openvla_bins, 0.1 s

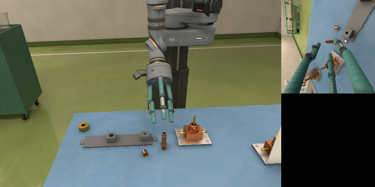R 79 87 743, 6 94 -34, -86 22 46, 56. Base. Camera 554, -3 -86 -50

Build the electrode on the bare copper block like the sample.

129 140 122 126 129 129 72 128 128 128
